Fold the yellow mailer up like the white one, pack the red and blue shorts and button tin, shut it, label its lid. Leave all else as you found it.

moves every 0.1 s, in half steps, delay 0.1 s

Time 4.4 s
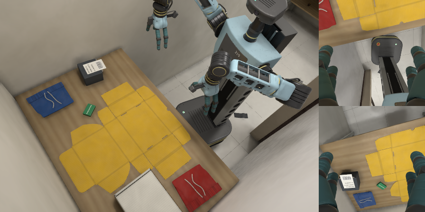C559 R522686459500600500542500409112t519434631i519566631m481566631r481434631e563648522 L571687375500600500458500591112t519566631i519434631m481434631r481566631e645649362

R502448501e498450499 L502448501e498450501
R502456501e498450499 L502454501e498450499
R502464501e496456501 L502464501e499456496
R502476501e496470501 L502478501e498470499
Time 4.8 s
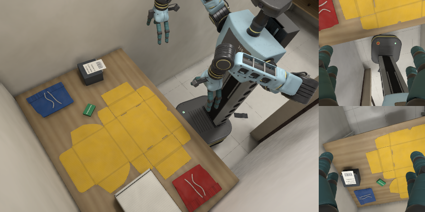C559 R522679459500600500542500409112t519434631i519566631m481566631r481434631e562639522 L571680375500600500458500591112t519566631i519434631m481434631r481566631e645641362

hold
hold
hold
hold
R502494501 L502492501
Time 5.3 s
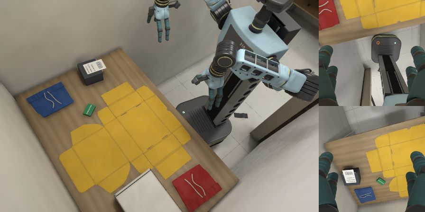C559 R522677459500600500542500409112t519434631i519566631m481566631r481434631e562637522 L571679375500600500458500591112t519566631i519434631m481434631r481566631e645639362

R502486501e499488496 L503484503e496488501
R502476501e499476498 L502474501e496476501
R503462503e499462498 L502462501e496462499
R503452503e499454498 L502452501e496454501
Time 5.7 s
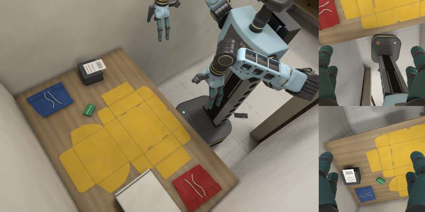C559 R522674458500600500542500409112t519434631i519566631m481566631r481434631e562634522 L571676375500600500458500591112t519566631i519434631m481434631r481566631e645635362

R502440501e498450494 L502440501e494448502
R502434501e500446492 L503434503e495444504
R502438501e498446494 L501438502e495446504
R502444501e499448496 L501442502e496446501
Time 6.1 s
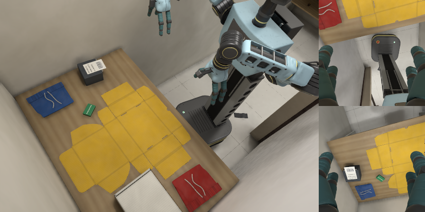C559 R522664459500600500542500409112t519434631i519566631m481566631r481434631e563625522 L571666375500600500458500591112t519566631i519434631m481434631r481566631e645626362

R502446501e499448496 L502446501e496448501
R501446502e499448496 L502446501e496448501
R501444502e499448496 L502444501e496448501
R502446501e498448499 L502446501e496448501
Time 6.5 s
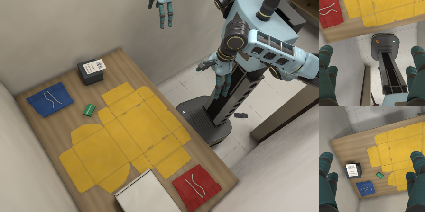C559 R522655459500600500542500409112t519434631i519566631m481566631r481434631e563616522 L571657375500600500458500591112t519566631i519434631m481434631r481566631e645617362

R502446501e498448499 L502446501e496446501
R502444501e499448498 L502446501e498446501
R503446503e499448498 L502446501e498448501
R503446503e499448496 L503446503e496448501
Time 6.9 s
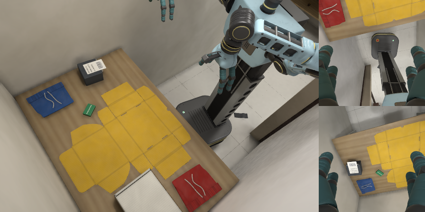C559 R522646458500600500542500409112t519434631i519566631m481566631r481434631e563607522 L571647375500600500458500591112t519566631i519434631m481434631r481566631e645608362

R502448501e498450499 L503448503e496450499
R502448501e497448497 L503448503e496448499
R502446501e499448496 L502444501e496446501
R502446501e499448496 L502446501e496446501
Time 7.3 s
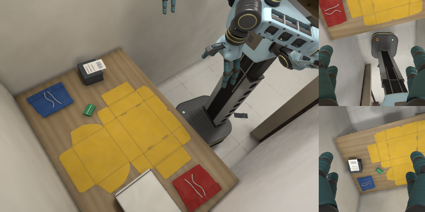C559 R522637459500600500542500409112t519434631i519566631m481566631r481434631e563598522 L571639375500600500458500591112t519566631i519434631m481434631r481566631e645599362

R502446501e499448496 L502444501e496446501
R502444501e499448496 L502446501e496446501
R503446503e499448496 L502446501e496448501
R503448503e499450496 L502448501e496450501
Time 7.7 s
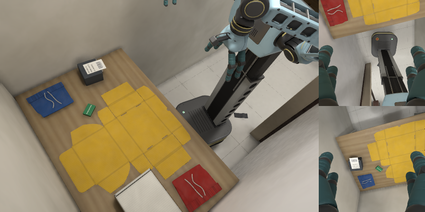C559 R522628458500600500542500409112t519434631i519566631m481566631r481434631e563589522 L571629375500600500458500591112t519566631i519434631m481434631r481566631e645590362

R503452503e498452499 L502452501e496452499
R502458501e496452499 L502458501e497452497
R502468501e496460501 L502468501e497460497
R502482501
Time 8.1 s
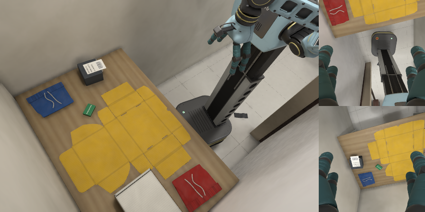C559 R522620459500600500542500409112t519434631i519566631m481566631r481434631e562580522 L571622375500600500458500591112t519566631i519434631m481434631r481566631e645582362

hold
hold
R504512484485484492500t500502500i500498500m500498500r500502500 L485532513514486498500t500498500i500502500m500502500r500497500
R505528467472468483500t500512500i500488500m500488500r500512500 L469568524526472497500t500488500i500512500m500512500r500488500
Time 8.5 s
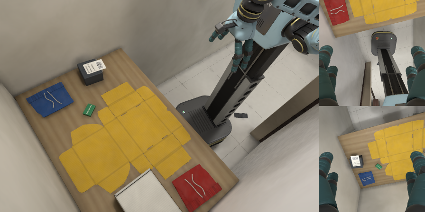C559 R522619458501600499543498410112t519434631i519565631m481565631r481435631e562580523 L571621375500600501457499590112t519566631i519434631m481434631r481566631e645581361

R507544452460456478500 L458598529538464495500t500488500r500488500
R508552448456454478500t500511500i500489500m500489500r500511500 L454608528540462494500t500489500i500511500m500511500r500489500e463558465
R515558445452456479500t500511499i500490499m500490499r500510499 L458610527543464496500t500489500i500511500m500511500r500489500
R522560446448456480500t500502500i500497500m500497500r500503500 L464612527541464496500t500498500i500504500m500504500r500496500
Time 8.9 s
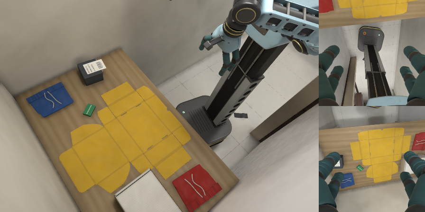C559 R523626450515597480561475425091t519447631i519554632m481554632r481446632e555588525 L564636380502598521441484579091t519553631i519446631m481446631r481554631e639590356

R530564445446458480500t500511501i500483501m500483501r500517501 L469614528541466496500t500489501i500517501m500517501r500483501
R536568444445460483500t500501500i500499500m500499500r500501500 L472614527539466497500t500497500i500504500m500504500r500496500
R539572443441464484500t500512500i500484500m500484500r500516500 L472616527539464499500
R541574442440466486500t500499499i500502499m500502499r500498499 L474616526539464499500t500492499i500512499m500512499r500488499e487568477
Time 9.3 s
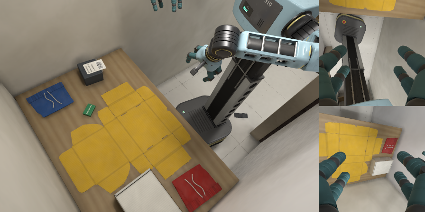C559 R528637440533585458572449453074t519455632i519544632m481544632r481456632e549599529 L558655385498590543426470560072t519545632i519457632m481457632r481543632e635601351

R546574443438470489500t500508500i500487499m500487499r500513499 L477618528539462499500t500501499i500498499m500498499r500502499e490566480
R550574442436474489500t500496499i500506499m500506499r500494499 L481618527541462498500
R554572442433478491500t500497500 L485618527541458498500
R556570444431484493500 L489618528541456498500t500502500
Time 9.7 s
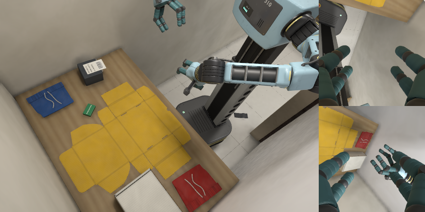C559 R536650429547563439573433487065t519458631i519539631m481539631r481461631e545615531 L553675390488578561415460535072t519545631i519457631m481457631r481543631e634612348

R556566444430492496500 L492616529541454496500
R553560447430500497500 L494612531541454496500
R550552450431510499500 L499608532540452494500
R543544456432518501500 L501602531538452495500
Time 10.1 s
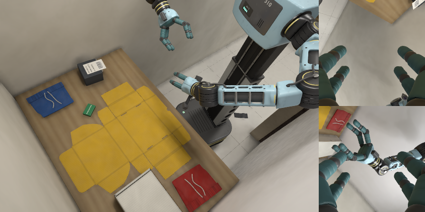C559 R546661417552530420572434522075t519455631i519546631m481546631r481454631e544633533 L551697396470560574409458498076t519546631i519454631m481454631r481546631e635628346

R535536463434528503500 L505596530538452493500
R524532468439536505500 L507590529538452493500e523590506
R512528476448546507500 L508586529537450491500e526590509
R501526481454552507500 L510582528537450491500e529590514
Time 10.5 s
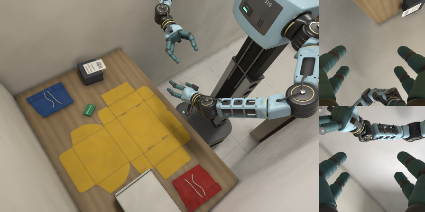C559 R550665411538502408577444531075t519455631i519546631m481546631r481454631e550654535 L551710400455547576412465469076t519546631i519454631m481454631r481546631e638642346

R489526491464558506500 L512578526536450489500e537592518
R480528497473564506500 L512572526536450487500
R475534507483568505500 L514568525535450485500
R472542517492570502500 L516562525535452485500
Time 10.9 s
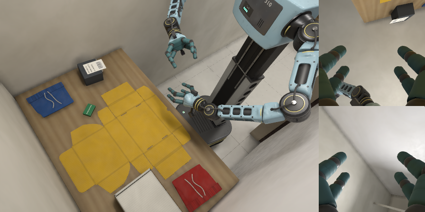C559 R547670409507484402587452514075t519455631i519546631m481546631r481454631e566675537 L551723405437535569423481439076t519546631i519454631m481454631r481546631e645658350

R470550525502570501500 L517558522535452484500
R470558534512570497500 L516554520534452482500
R474568541521568494500 L518550518531450478500
R481574547530564489500 L517546516530452475500
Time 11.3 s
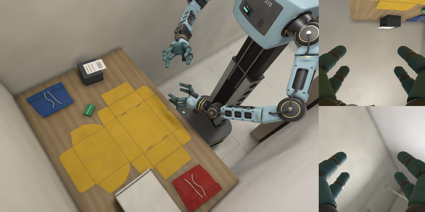C559 R540680414464488408584453473075t519455631i519546631m481546631r481454631e590691535 L554734408421530554445506417076t519546631i519454631m481454631r481546631e654671356

R487582554537558485500 L518540511526452469500
R492586559542552479500e612518477 L515534510525454465500
R496590564547544476500e583508486 L514528506520456463500
R502590564552538470500e554502492 L513524502517458459500
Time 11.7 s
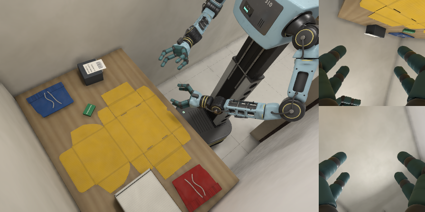C559 R538693422440509421569455443075t519455631i519546631m481546631r481454631e609695532 L556740410416537539469525408076t519546631i519454631m481454631r481546631e665681367

R505590567555530467500e521500502 L513518496512460457500
R507592567556522463500e497498505 L512514490509462452500
R505590567555514459500 L510508485504466449500
R503590568554508457500 L507504481501470446500
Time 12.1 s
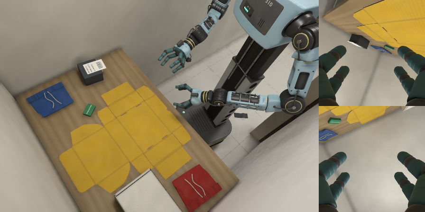C559 R538711435434548442548467419075t519455631i519546631m481546631r481454631e611694534 L558744408422559522501537407076t519546631i519454631m481454631r481546631e673690383

R499588567553504453500 L502500479496472445500
R494588564552498451500 L500498477492476444500
R487588562550494450500 L497494476489480443500
R481588562547490449500 L497492476487484441500
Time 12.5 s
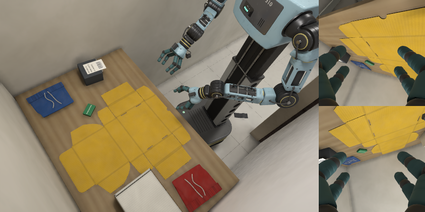C559 R538726445448575459541480411075t519455631i519546631m481546631r481454631e602694534 L559744405440579512523532408076t519546631i519454631m481454631r481546631e666693389

R472588560545488447500 L497490474484486440500
R468584555539486447500 L497490474484490444500
R476558538526490461500e449494467 L497490482486494460500
hold
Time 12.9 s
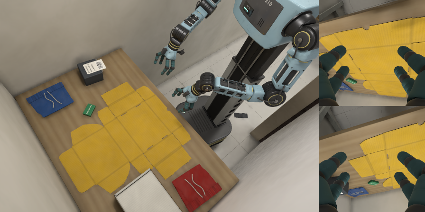C559 R533743456479596479543490410075t519455631i519546631m481546631r481454631e590692529 L559744400471596501538512409076t519546631i519454631m481454631r481546631e651693390

hold
R505498503502500499500 L504496499
hold
hold
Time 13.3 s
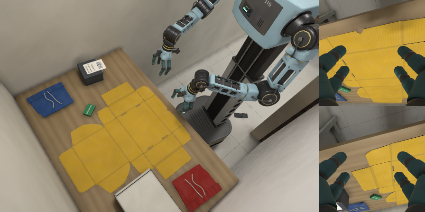C559 R533743457482597481544490411075t519455631i519546631m481546631r481454631e589692528 L559743399474597499539509408076t519546631i519454631m481454631r481546631e649693390

B502500501
B508500503
B516500507
B525500511
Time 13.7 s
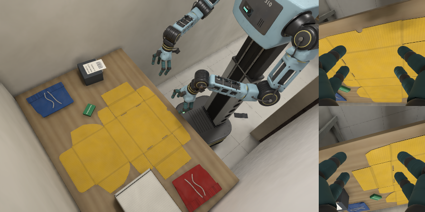C559 R532743456482596481544490411075t519455631i519546631m481546631r481454631e586692526 L558743398474597499539509409076t519546631i519454631m481454631r481546631e647693388

B534500514
B541500517
B547501520
B552501523
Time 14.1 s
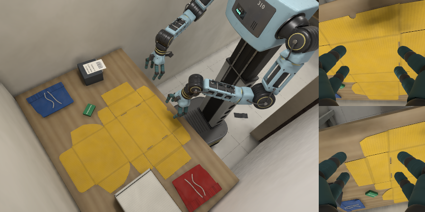C559 R519743444483596480548490413075t519455631i519546631m481546631r481454631e569692516 L548743388474597497543509410076t519546631i519454631m481454631r481546631e637693381

B557501524
B559501525
B560501525
B559501525
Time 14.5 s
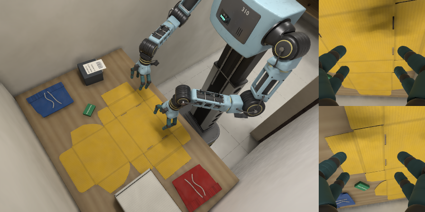C559 R500744424485597479554490416075t519455631i519546631m481546631r481454631e544692499 L533743370474597496549509414076t519546631i519454631m481454631r481546631e621693370

B558500525
B555501524
B551501522
B545501519
